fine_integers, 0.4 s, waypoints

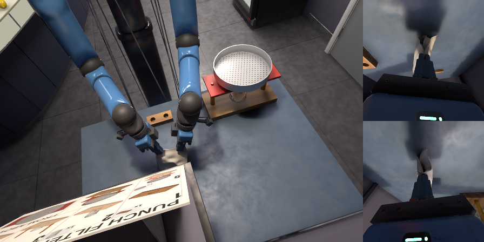R 477 -39 108, 24 26 -94, -97 17 -20, 2. L 491 45 110, 14 -33 -93, 96 -16 21, 3. Base. Camera 872 53 886, -54 3 -84, 26 95 -13
47673,-3917,10827,-18264,21027,568,203,49074,4523,10967,21563,17628,-1402,282,0,0,0

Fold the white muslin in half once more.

42569,-3141,7398,-17954,20252,-896,0,43881,5480,7578,21048,16798,-211,604,7,3,0
